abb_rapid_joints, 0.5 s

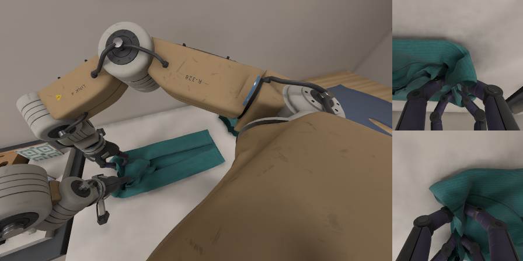R joints 106 -10 -125 66 -63 24 -68, 449 -74 21, 2 -5 -100, -56 -83 3, 1, tips 0 -4 146, 0 14 145. L joints 99 -4 -110 101 -56 -24 68, 394 -38 20, 38 -30 -88, 56 83 -4, 2, tips 0 5 146, 0 -14 145. Torso joints 432. Base. Head -54 49. Camera 74 -63 498, 38 -53 -76, -81 -58 0
T_ROB_R: MoveAbsJ [105.9,-9.9,-124.7,66.1,-63.3,24.4,-68.2], vmax, fine, tool0;
T_ROB_R: g_MoveTo 0.9;
T_ROB_R: Set_thumb [0.0,-3.9,146.0];
T_ROB_R: Set_index [0.0,13.5,145.2];
T_ROB_L: MoveAbsJ [98.5,-3.5,-109.9,101.0,-56.2,-24.0,67.8], vmax, fine, tool0;
T_ROB_L: g_MoveTo 1.8;
T_ROB_L: Set_thumb [0.0,4.8,145.5];
T_ROB_L: Set_index [0.0,-13.7,144.8];
Set_torso [432.3];
Set_base [0.0,0.0,0.0];
Set_head [-54.4,49.4];

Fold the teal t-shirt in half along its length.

T_ROB_R: MoveAbsJ [108.3,-8.4,-122.9,68.6,-66.6,25.6,-68.5], vmax, fine, tool0;
T_ROB_R: g_MoveTo 0.0;
T_ROB_R: Set_thumb [0.0,21.8,129.2];
T_ROB_R: Set_index [0.0,-22.3,124.3];
T_ROB_L: MoveAbsJ [100.2,-4.1,-107.2,102.1,-58.0,-22.2,70.2], vmax, fine, tool0;
T_ROB_L: g_MoveTo 0.0;
T_ROB_L: Set_thumb [0.0,-20.2,129.9];
T_ROB_L: Set_index [0.0,20.4,125.3];
Set_base [-0.1,-0.2,0.0];
